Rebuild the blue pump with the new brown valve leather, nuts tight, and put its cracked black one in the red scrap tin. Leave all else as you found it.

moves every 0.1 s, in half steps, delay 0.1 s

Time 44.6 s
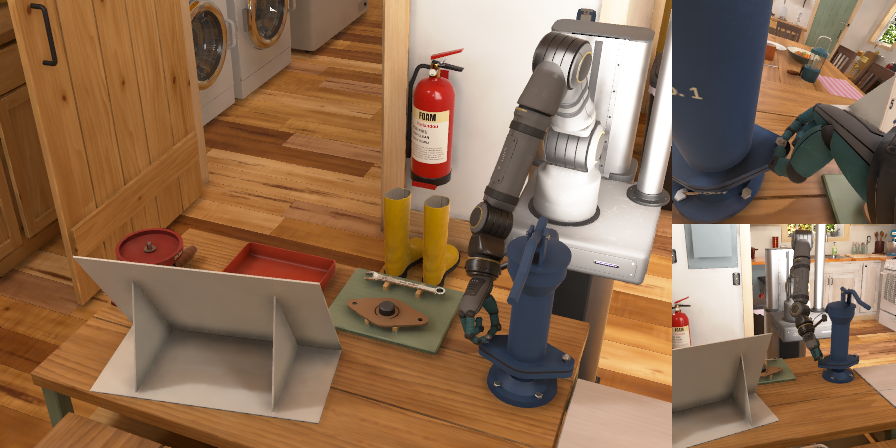C532 R562739534531589468430499429003t515527589i515548591m506537559e595636603

R503502494499370510500t500503499m500500497
R503504497499368504500t501505499i501495498
R504504499496368496500t501506498i501495497m500500498
R503504500491370486500t501507498i501494497m500500498
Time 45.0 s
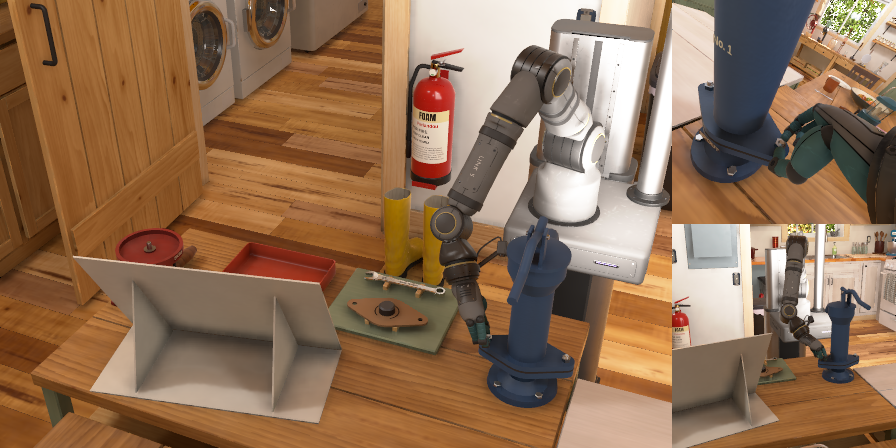C532 R562739533536593490490494401004t514526590i516548591m506537555e586642600

R503504500491376475500
R504504499493384468500m500501498
R504504499495398468500i501493496
R506506500498428476500
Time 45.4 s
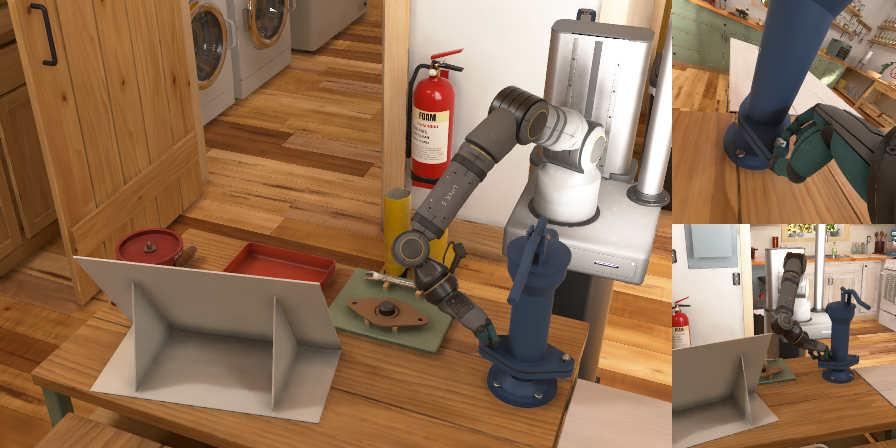C532 R562738533544588516557487419004t516527590i515548592m506538553e574666589

R506506503500458486500t499504498i501495497
R504504504500480492500t499501499i501499499
R504504504500490494500t499499500i500501500m500500501
R503502503499494496500t499498501
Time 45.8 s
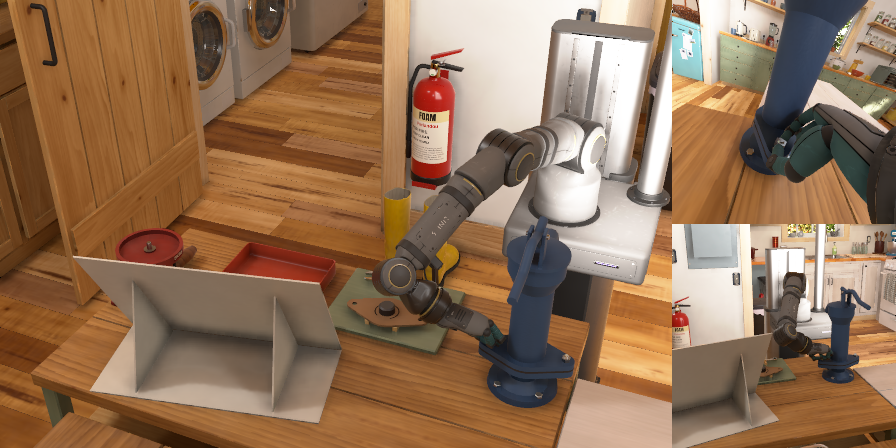C532 R562738534545585527574482435004t517527589i515549592m506538553e572675586

R501502501500504500500t499497501i500501500
R501500501499532510500t499495501i500501499
R500500503499560518500t499494502i500502499
R500500506500586525500t499494502i500502499
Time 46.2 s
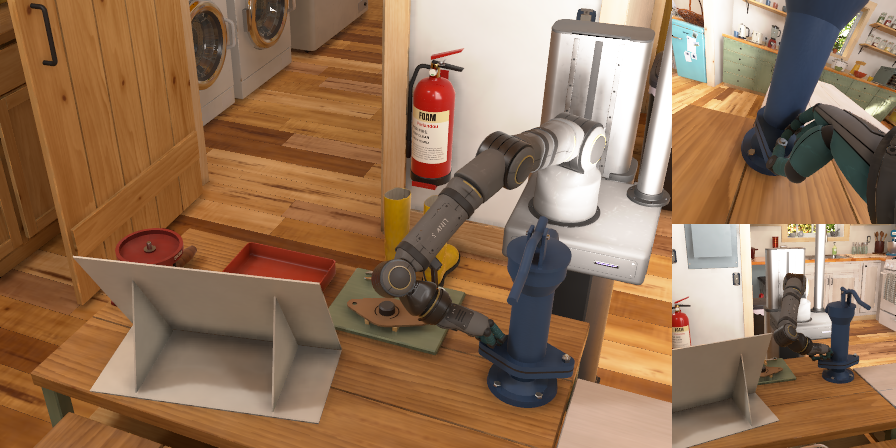C532 R563739534545585527573482434006t517526588i515552592m506538554e572674587

R499500507505610530500t499494502
R500500508509630528500i500501500
R499502510513644518500
R499502513513650507500
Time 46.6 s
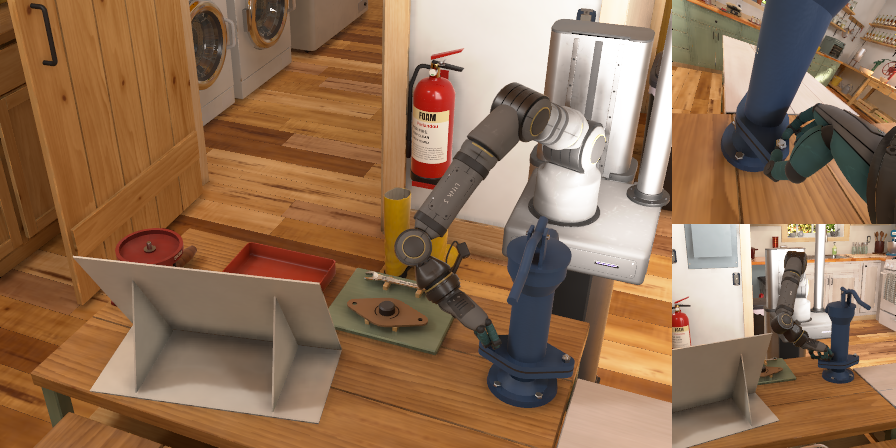C532 R562738533540592501524491403014t516520590i515554592m506538554e583647596

R499502516510650493500t500501500i500501500m500499501
R500504514505648483500t500504500m500499504
R502506516500642472500t499505499m500499506
R503508514494636466500t499502500i500498500m500499508e571474496
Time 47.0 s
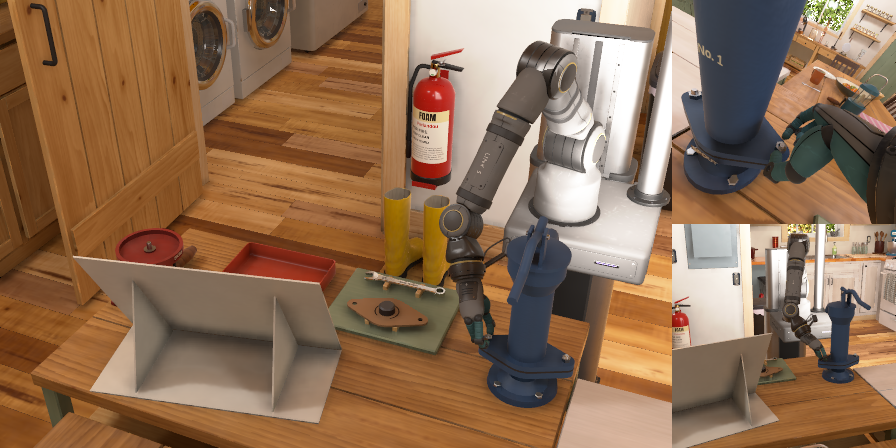C532 R562738533533591475449495414012t516521590i515554592m506537556e593636603

R503508511491608469500t499504500i500495500e563486484
R503506506491578477500t500504500
Rt500504500i500495500
Rt500503500i500501500
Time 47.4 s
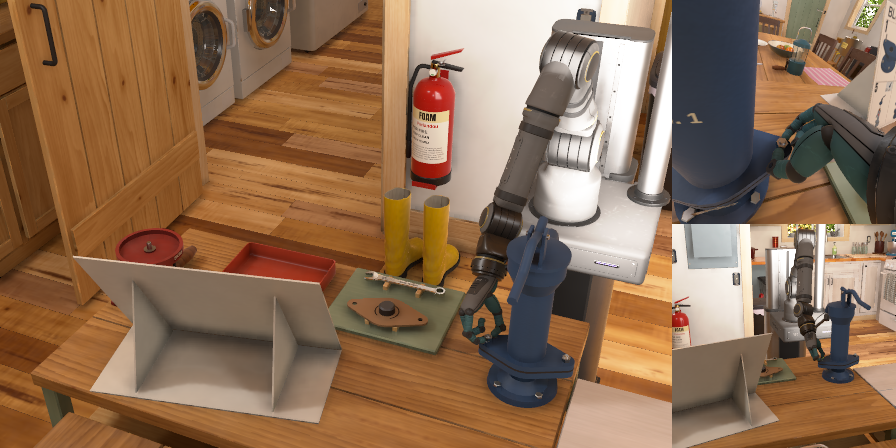C532 R562738534527584454411504455006t515526590i515551592m506536562e601634602

R499504499500504500500t500499500i500499500
R499504499501492501500t500500499i500497499m500501499
R497502497507462510500t500503498i501494498m500500497
R497502497512428520500t500506497i501492496
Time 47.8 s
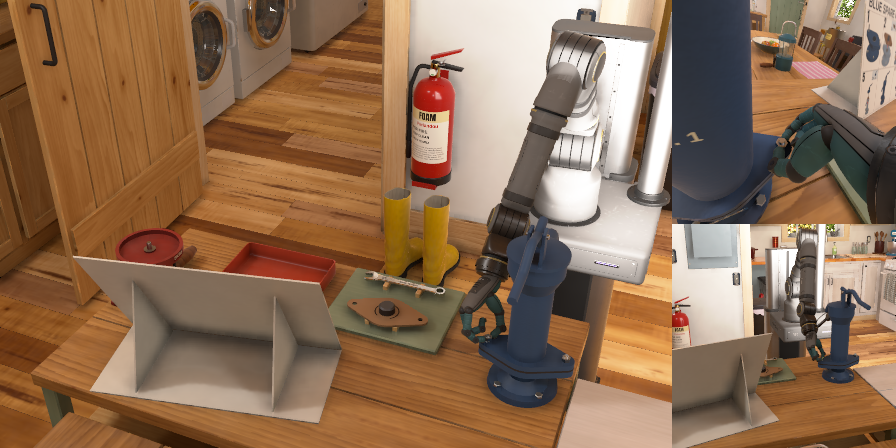C532 R562738534526584452409505459005t515526590i515551591m506536562e602634602

R497502494513398530500m500500497e438512515
R499500496510382532500t501506498i501492497m500500497
R499500496505374527500
R500502497502370518500m500500497
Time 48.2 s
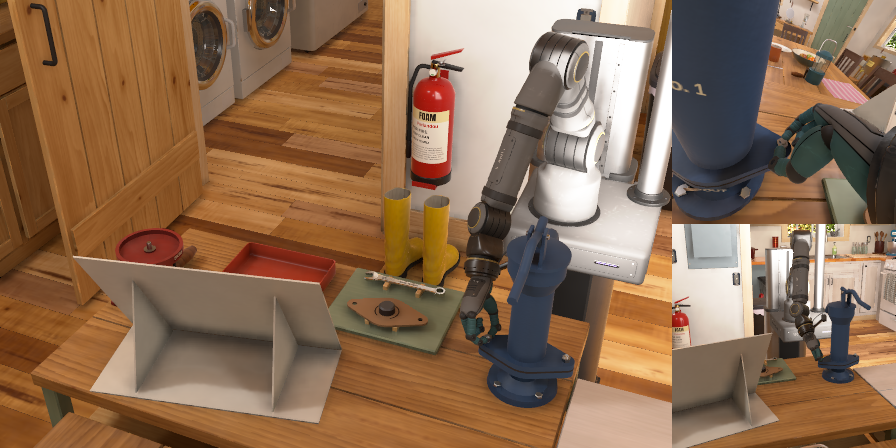C532 R562739534531590470434498425003t515527589i515548590m506536559e594636604

R500502497499368510500t501507497i501494497
R500504500497368503500
R500504500494370492500m500500498
R500504500491372480500
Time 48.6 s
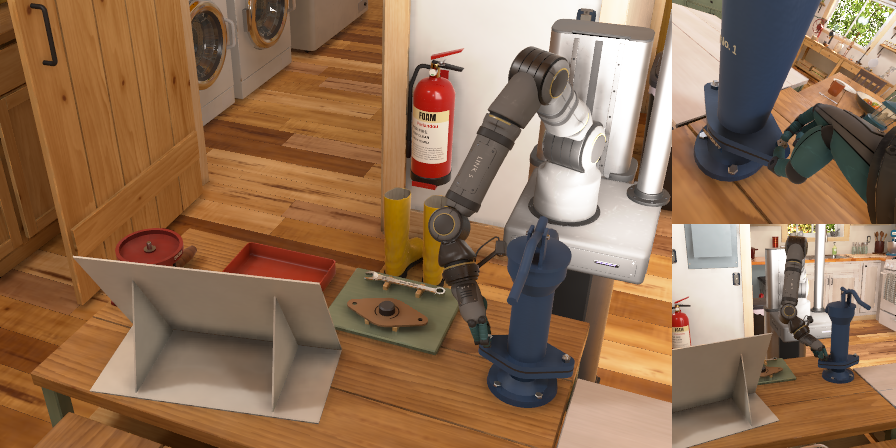C532 R562739533536593492495493400003t515527590i516547591m506536556e585643600

R501504499491378472500
R501504499495384468500m500501498
R503504500498406470500
R501504501500436480500
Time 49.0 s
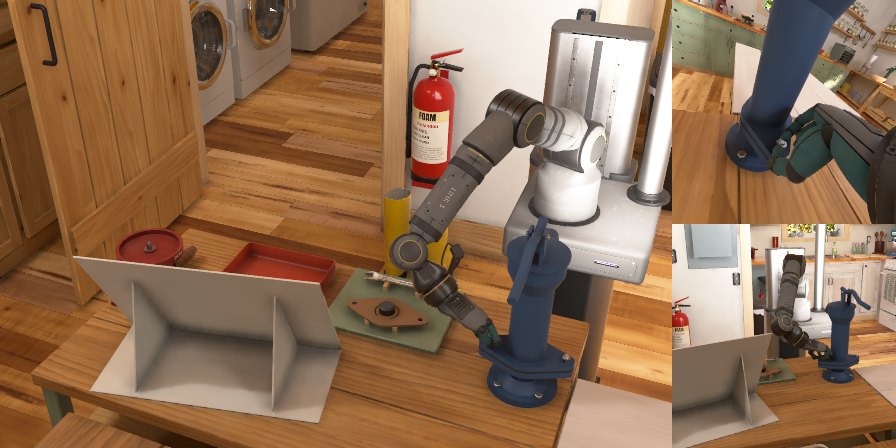C532 R563738533544589514555486417003t517527590i515547591m506537554e575661591

R503504503500464489500t499503499i501497499
Rt499500500i500499500m500499501
R500502503500490497500t499498500i500500499
R500502503500494497500t499497500i500501499
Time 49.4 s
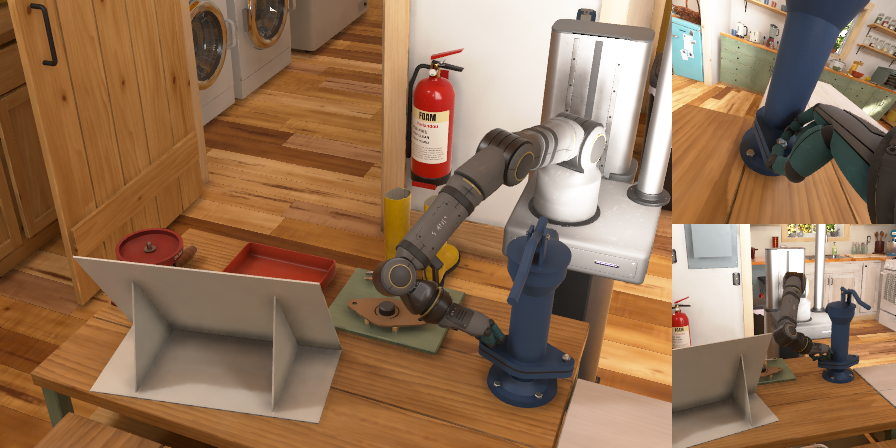C532 R563738534545585527574481435003t518527590i515548592m506537553e572675587

Rt499496500i500502499
Rt499496501i500502500
R499500501501498499500t499495501i500503500
hold
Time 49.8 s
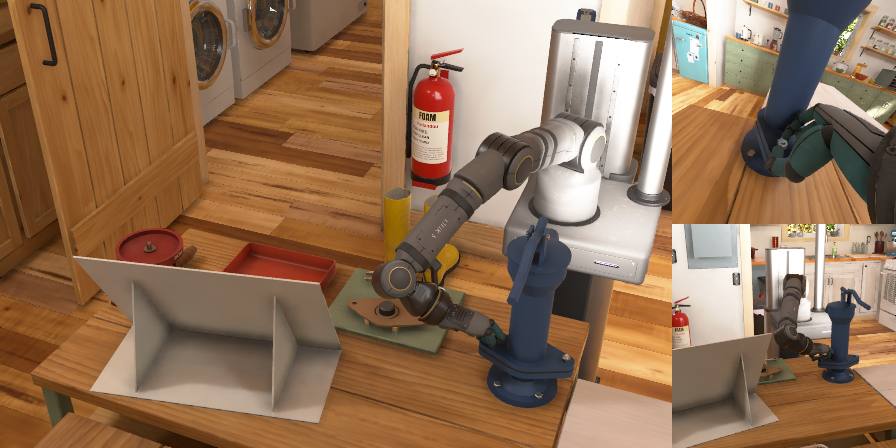C532 R563738534546585528575481437007t517524589i515551591m506536554e572677586

Rt499496502i500501500
Rt499497501
Rt498497501
R500502500499514504500t498498501
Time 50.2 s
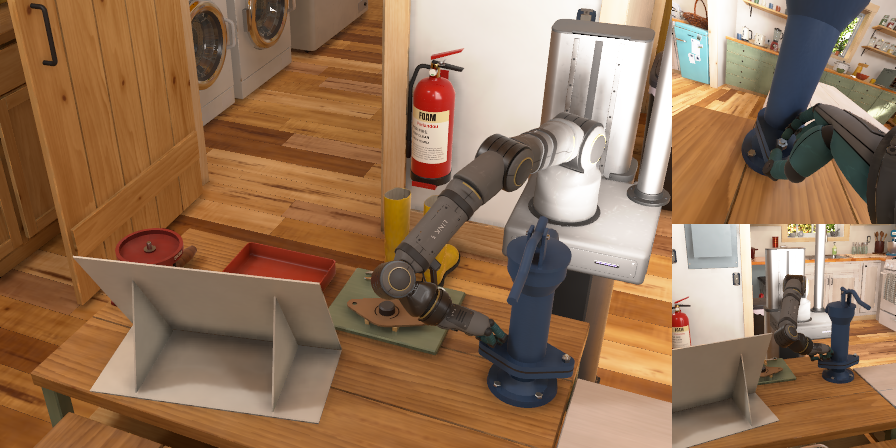C532 R563738534546584529575481437011t517521590i515552591m506536554e572677586

R500502503499542513500
R497500506500570523500t498499500
R499500507503596528500t498500500
R499500507509618531500
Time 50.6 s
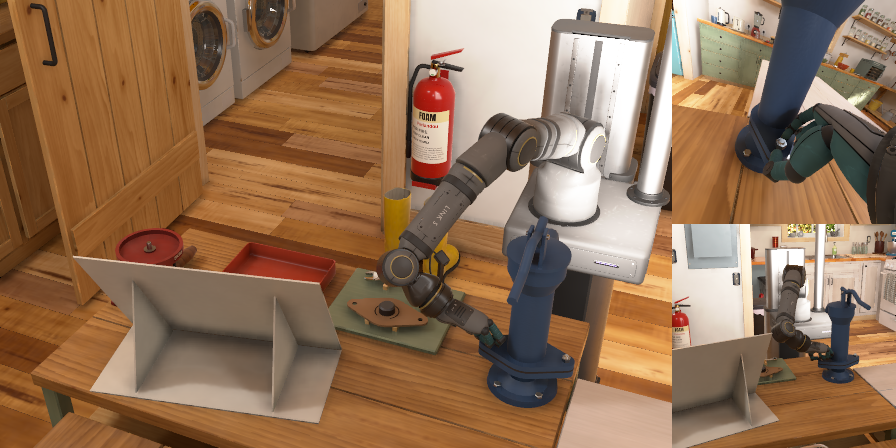C532 R562738534545587519561485422012t516520589i515552591m506536554e573668588

R500500508512634525500
R500500511513646515500t500500501
R499500513511650503500t500502501i499502500m500500502
R499502516508648491500m500500504
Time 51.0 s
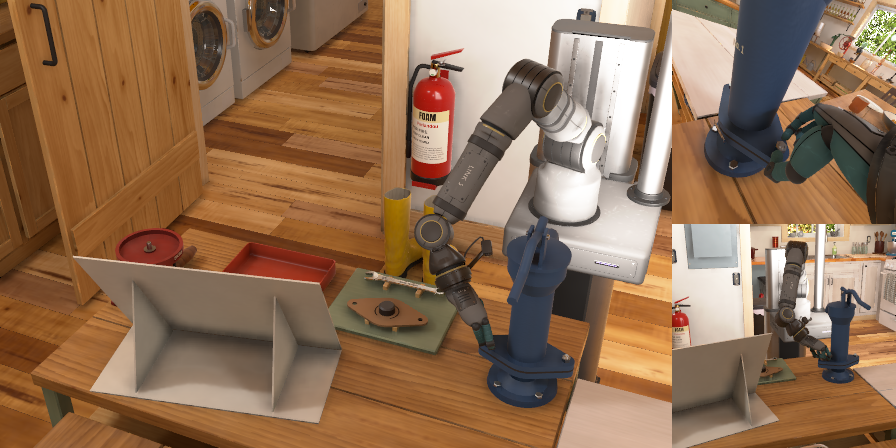C532 R562738533538592493499493400012t515521590i515552591m506536554e584646597

R500504514505642480500t500503500m500500505
R503508514498636470500i500501500e568466510
R504508513494626466500t499500500i500497500m499500505e573480488
R503506508491600472500i500495500
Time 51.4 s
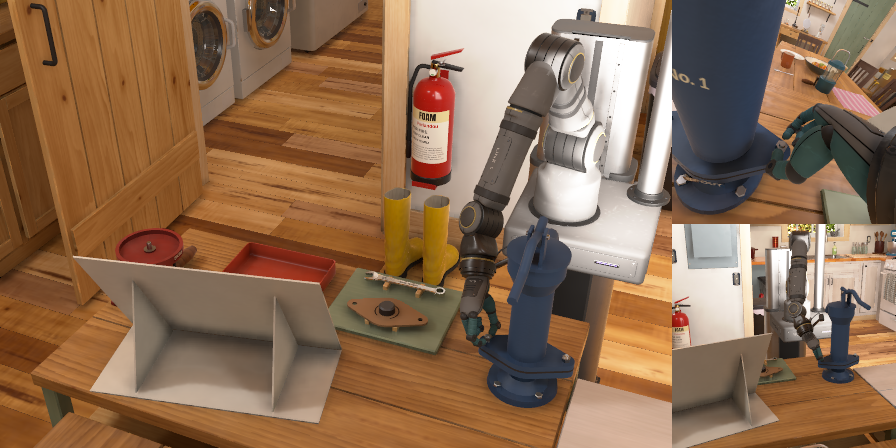C532 R562738533532589467431498428010t515523590i515554591m506536559e593636604

R500504506490570482500
R499502501494540492500t500501500i500500499
R499502499497518497500t500504499i500499499m500501500
R499502499500504500500t501506498i501496498m500500498
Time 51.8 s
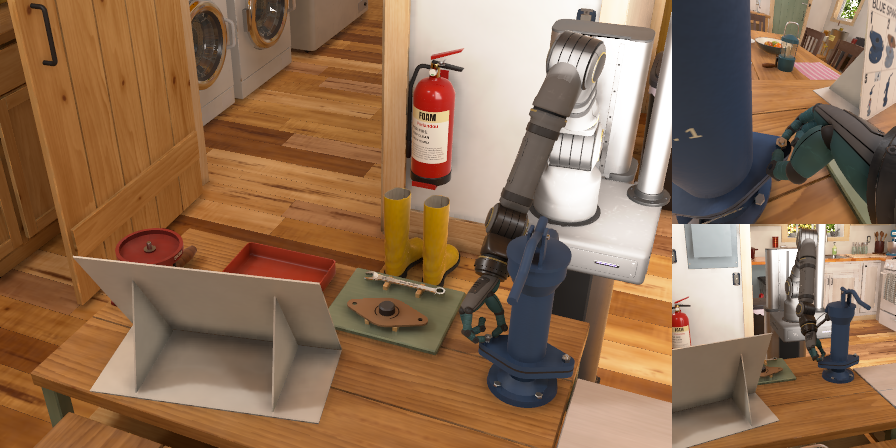C532 R562739534526584452409505459008t514524590i515551591m505536562e602635601

R499500499503490503500t501508497i501494498m500500497
R497500497506458511500i501494498
R497498497512424520500t500504499i500496499m500500497
R496498496513396530500t500501500i500498500e439512516
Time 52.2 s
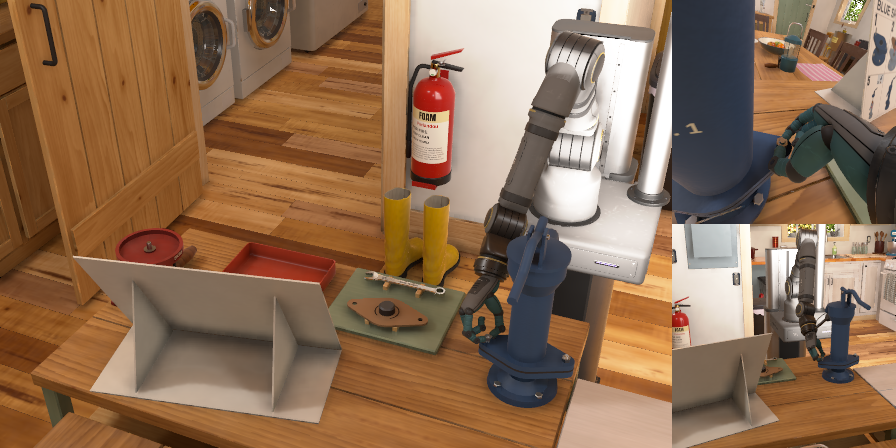C532 R562739534528586456413503451003t515528589i515549590m505536559e601635601

R497498497512382531500m500500497
R499500496506376525500t500503499i500497499
R500502497502372518500t501505498i501497498m500500497
R499502499499370510500i501496498
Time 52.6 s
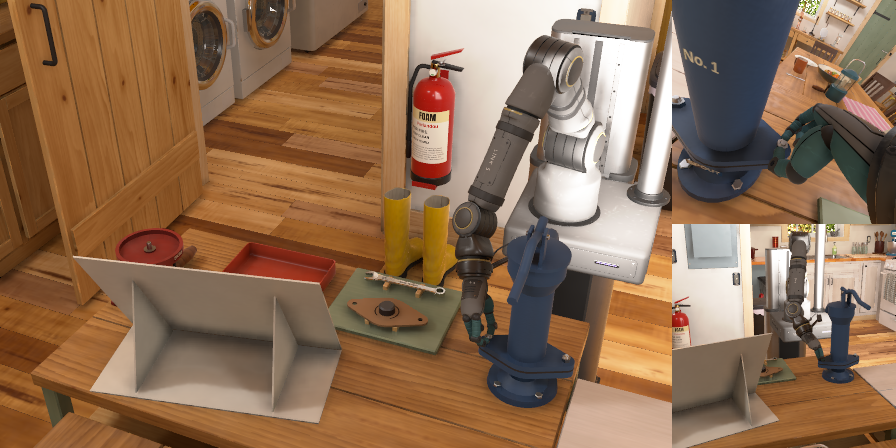C532 R562738533533592479456495410004t514526590i515549591m505536556e593637603

R500504500497370503500t501506498
R500504500493370490500t501507497i501496498m500501498
R500504500491374480500
R501502499493380470500t501508497i501494497
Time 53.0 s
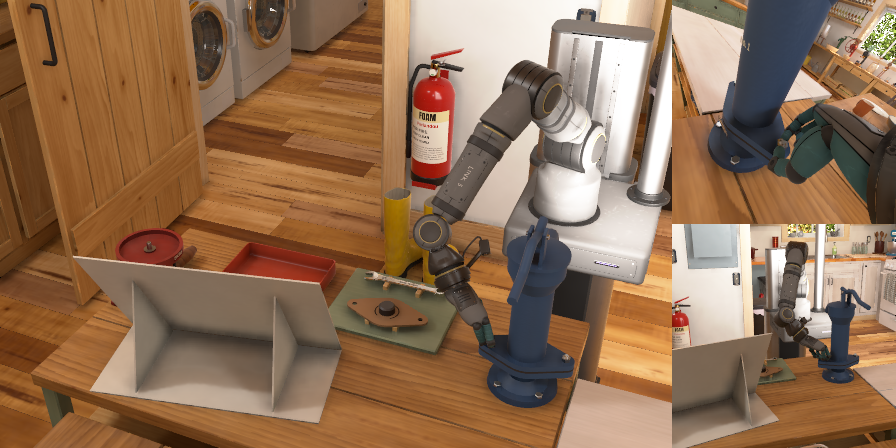C532 R562739533538592501522492403003t515527589i516548591m505537554e583646597

R501502496495386468500
R503502497498410470500t500507498
R503502500500440480500
R503502500500468489500t499503499i500497498
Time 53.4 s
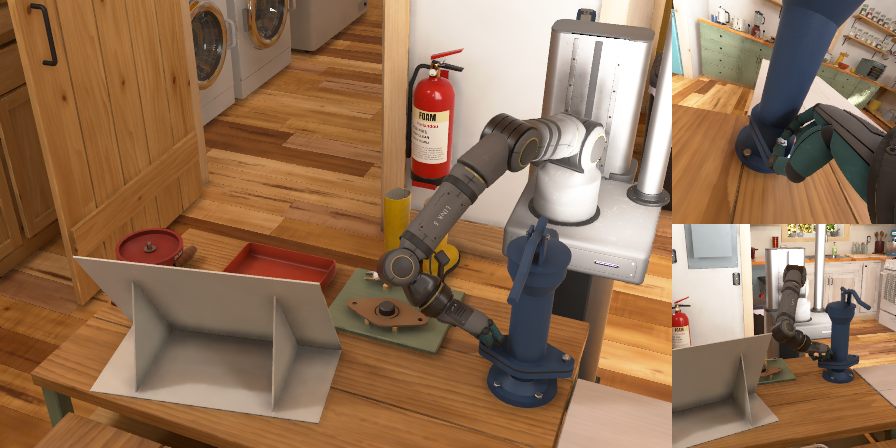C532 R563738534545586525571482432003t517528589i516549591m505537553e573672587

Rt499499500i500500499
R503500500500492497500t499498500i500501500
Rt499497500
R500500500500514503500t499497501i500501500
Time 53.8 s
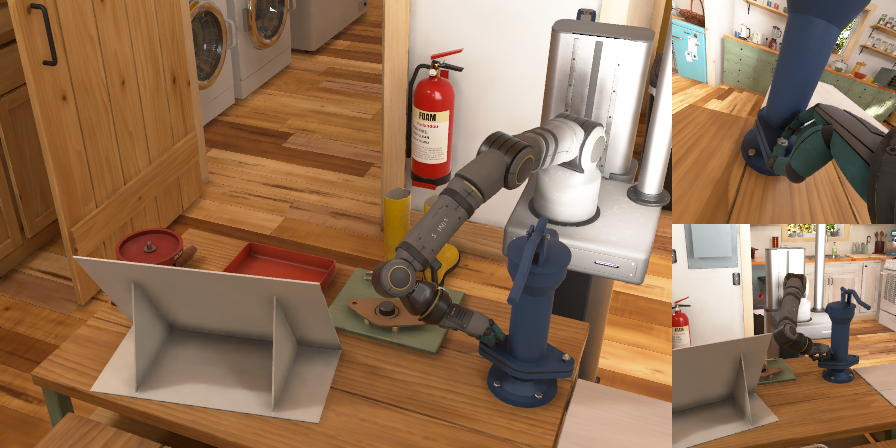C532 R563738534545585528575481436005t516527589i515551592m505537553e572676586

R499500501499544513500t499496501i500502500
R497498506499570521500i500502499
R499498507503598528500t499496501
R499498507509618531500
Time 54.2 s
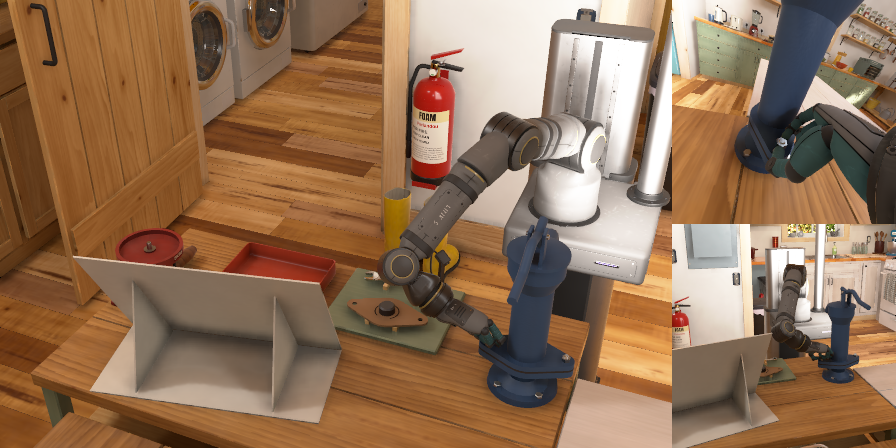C532 R562739534544588515555486418009t516524589i515553591m505537553e576661590

R500498508512636525500t499497501
R499500510513646515500t500500501i500502501m500500502
R499502513511650500500t500502500m500499504
R499502516508650489500t500503499m500499504
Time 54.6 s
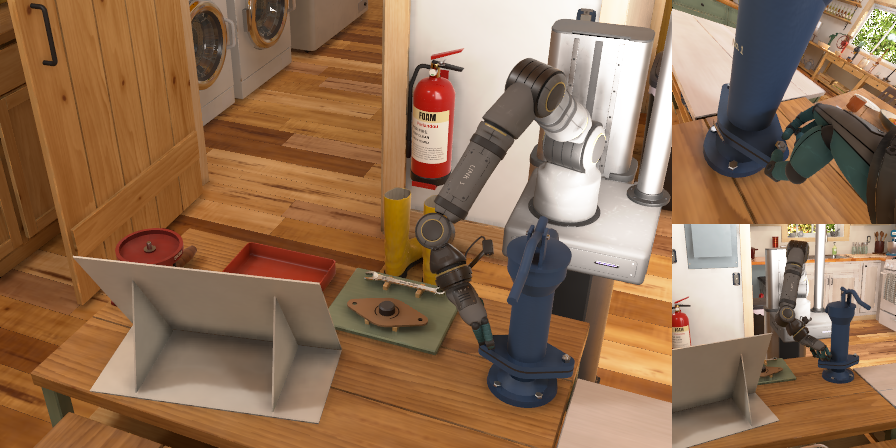C532 R562738533537592492497493400011t515522590i515554591m505537554e585645597

R500504514504646476500t500503500
R503506514497642469500
R504508513493626468500t499500501i500496500m500500506
R503508508490596473500t499499500i500495500
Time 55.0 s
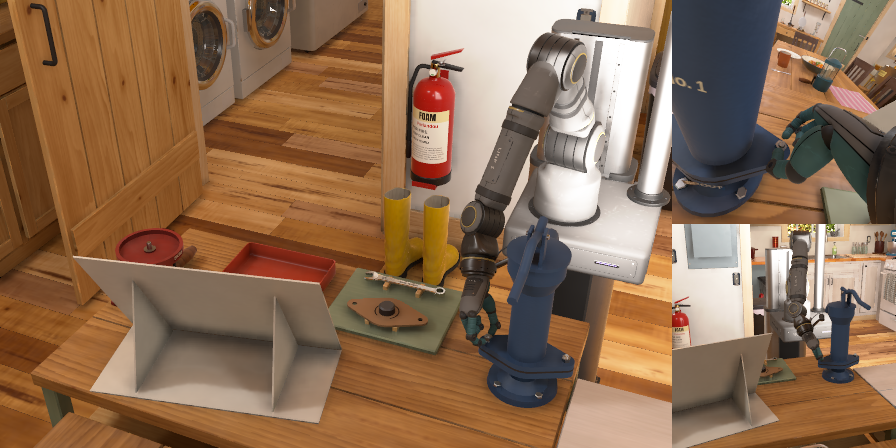C532 R562738533531587462423500436009t515524590i515554592m505536558e597635603

R501506504493564482500i500495500
Rt500501500i500499500
R499502499499512496500t500504499i500498498m500500499
R499502499500500500500t501507498i501496497m500500497
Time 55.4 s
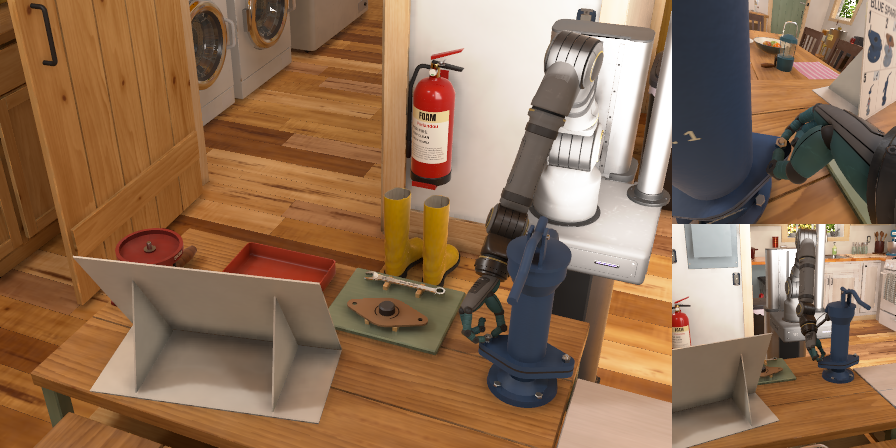C532 R562738534526584452409505459007t514524590i515551592m505536562e601634602

R499500499503482506500t501508497i501494497
R497498497509448514500t500504499i500497499m500500497e470504510
R496498496513416524500t500502500i500499500m500500497
R497498494515392531500
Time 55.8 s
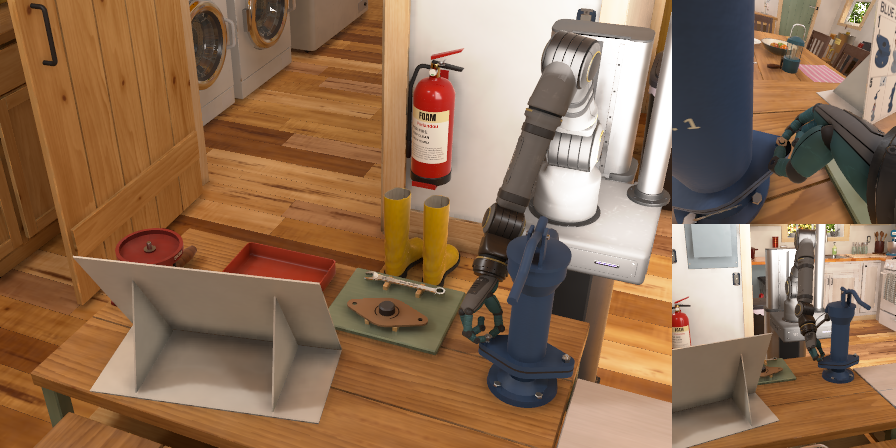C532 R562739534529586457415502448003t514527590i515549590m505536559e600635602

R499500496509380531500i500498499m500500497
R500500494505374524500t501504498i500497499
R500502497500370514500t501505498i501496499m500500497
R499502499499370507500t501506497i501496498
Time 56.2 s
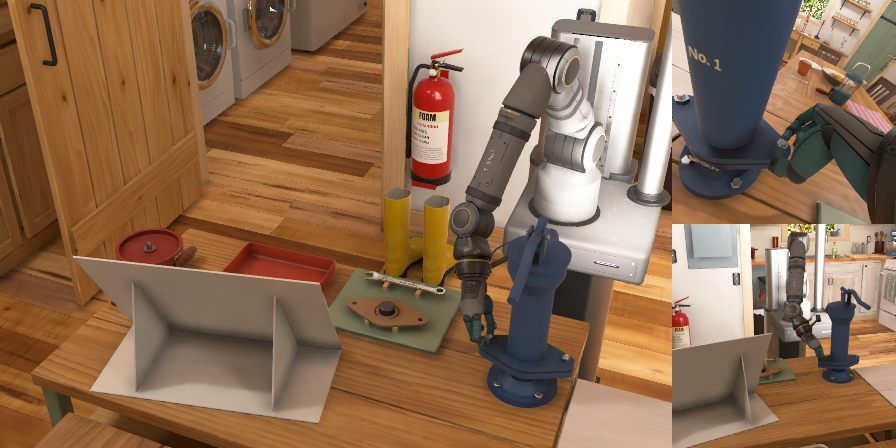C532 R562738533533592480460495408004t515526590i515549590m505536556e591637603

R499502501496370499500t501507497m500501498
R499502501493370487500t500508497
R497502500491374477500t500509497i501495499
R499502499493378470500m500501499
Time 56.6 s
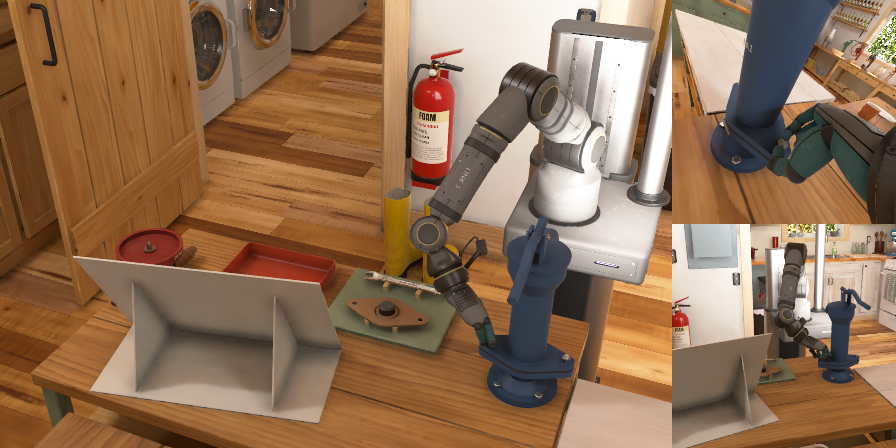C532 R563738534541591506534490407003t516527590i516548590m505537553e579652594

R500502497495390468500
R501502499500418475500i500494497
R501502501500450483500t499506497i500496497
R501502501t499502499i500498499
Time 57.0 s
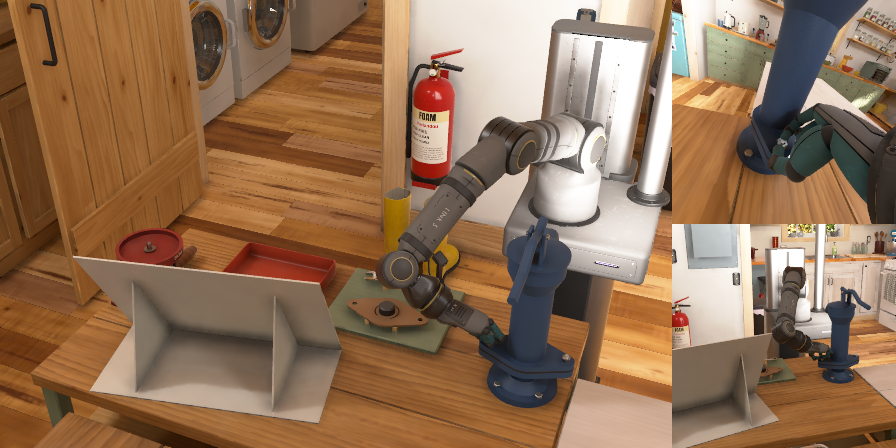C532 R563738534545586524570482431003t516528590i516548592m505538553e573670588

R500502500500490494500t500499500i501500500
R500500500500494497500t500498501i501500500
Rt499497501i500501500
Rt499496501i500502500
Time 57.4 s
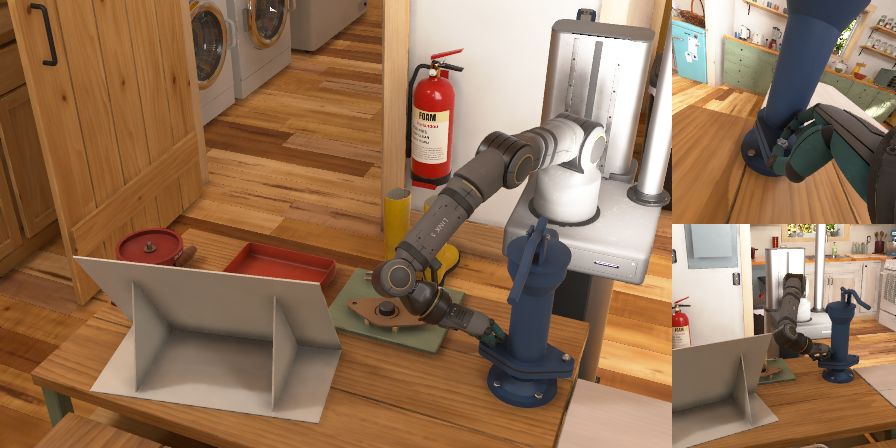C532 R563738534546584528575481437005t517527590i516550592m505538553e572676586

Rt499495500i500503499
Rt498494501
hold
Rt498496501
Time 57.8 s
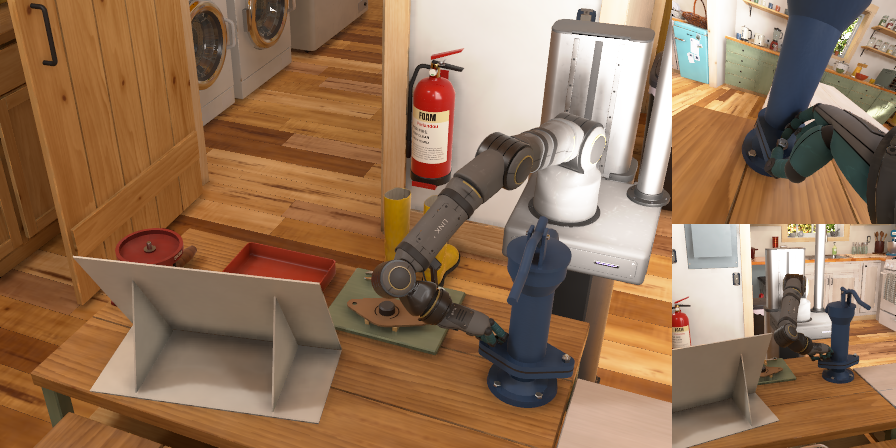C532 R563738534546584528575481437010t516523590i516553591m505538553e572676586

hold
R499500499500504500500
R499500499500528508500
R499500501500556517500
R499500504500582525500
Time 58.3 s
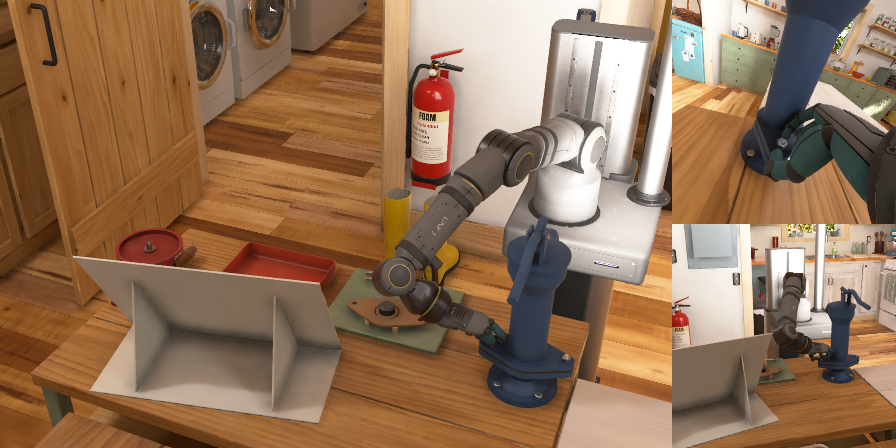C532 R563738534546586523569483429012t516521590i516553591m505538553e573670588

R499498507505606530500t498500501
R499498510510626530500t499500501
R499500510513642521500
R500500511513650510500t501501500m500500501
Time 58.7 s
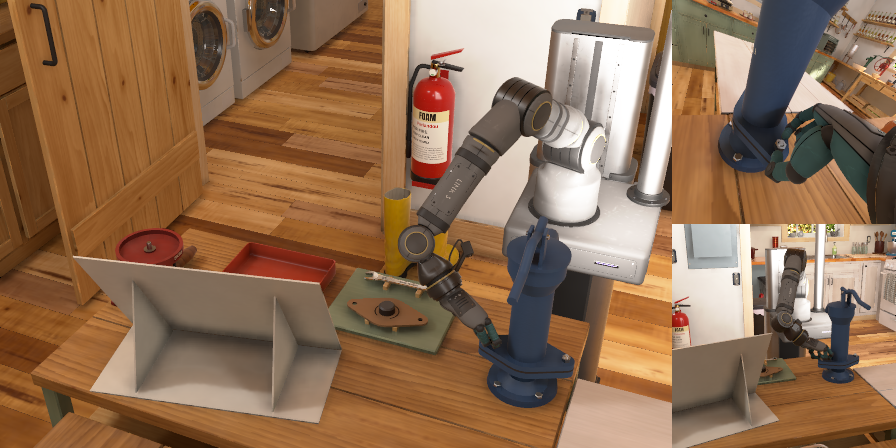C532 R562738533540592499518491402012t514521591i516553591m505538553e582648596

R500502514510648496500t500503500i499501501m500499504
R500504514507644484500
R502506516503640475500t500502500m500499503
R502508513495636468500m500500504e575472495
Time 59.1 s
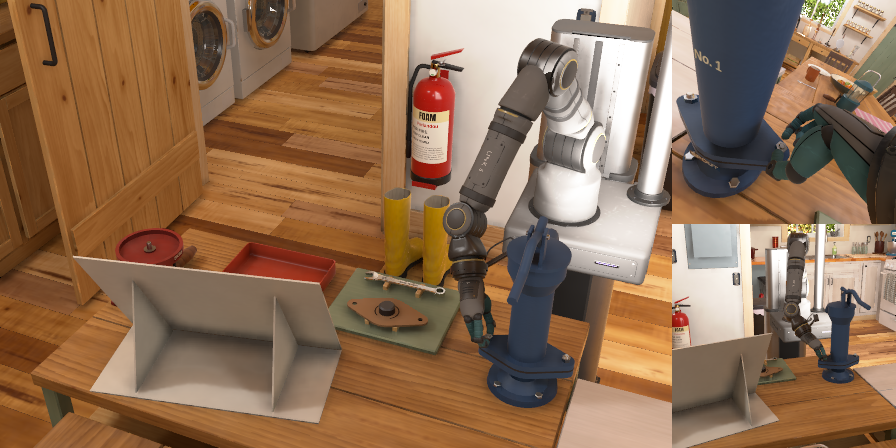C532 R562738533534591476453495412010t514523591i515554592m505537556e590638603

R504508510491616469500t500499500i500495500m500500506e575484481
R502506507490586476500t500499500e563494475
R499502504491552486500t500501500i500496500m500500503
Rt500504499i500498498
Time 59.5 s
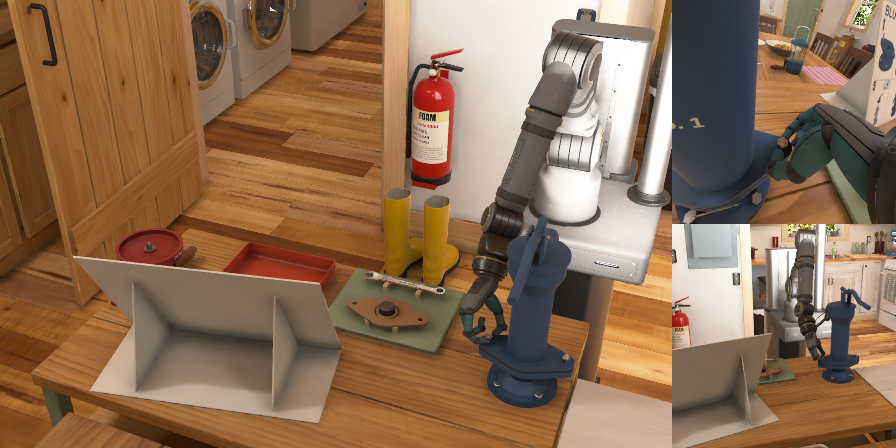C532 R562738534528585455412504453009t515523591i515551592m505537562e600635602

R499502499499508499500t501508497i501495496m500500498
R500500497501498501500t501511496i502492495m500500497
R500500497506472508500
R497498497512438517500i501492497m500500497
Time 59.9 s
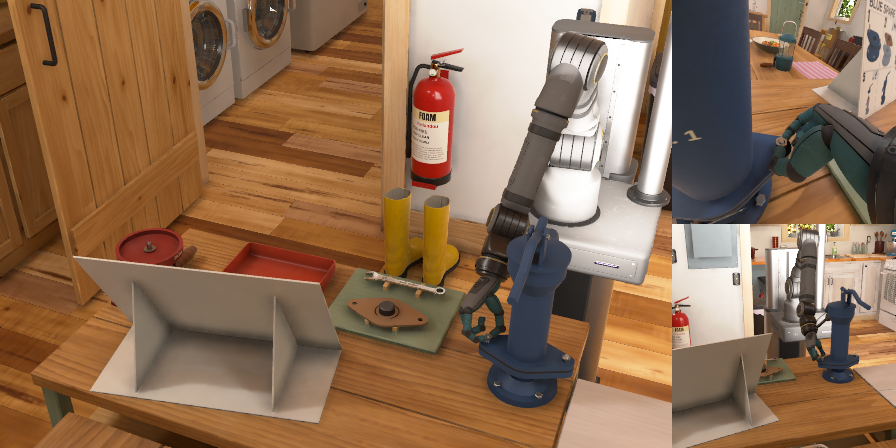C532 R562739534526584453410504457002t515528589i516549590m505537559e602635601

R496498496513406527500t501507497i501492496
R496498496513388532500t501508497i501491496m500500497e439514511
R497498494507378530500
R499500496502374521500m500500497
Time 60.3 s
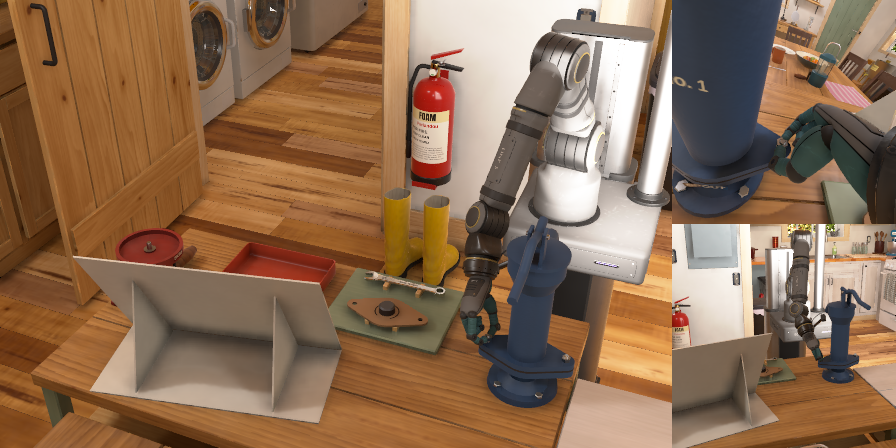C532 R562738534531590471436497423002t515528590i515548591m505537557e596636603

R500500497500370511500
R500502497499370504500
R501502499496370496500m500501498
R501502499493370485500
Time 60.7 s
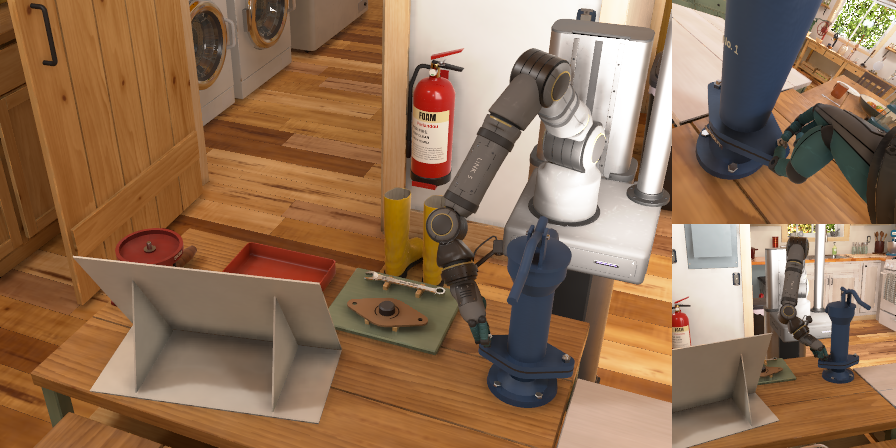C532 R562738533536593493499493400002t514527590i515548591m505537554e587642599

R501502499491376475500
R503502497493380468500
R503502497495398468500
R503502500498428476500
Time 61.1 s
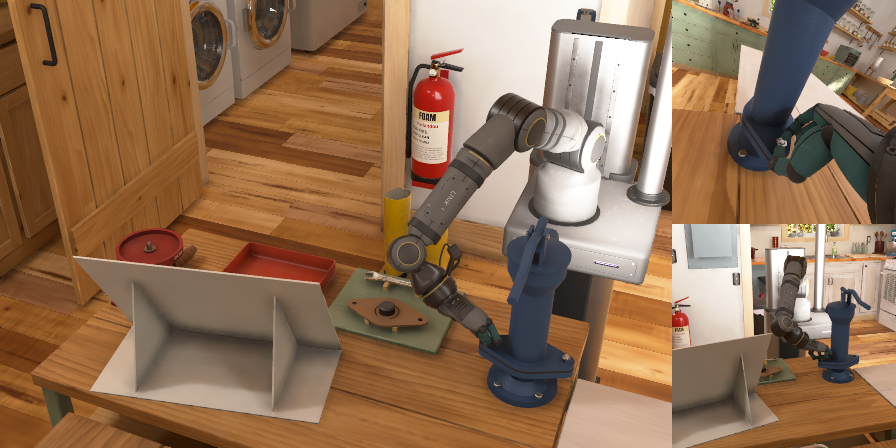C532 R562738533544588516558486420003t515528590i515548591m505538553e576659591

R503500503500460486500
R503498503501480493500
R501494501501490496500
R503490500500494497500
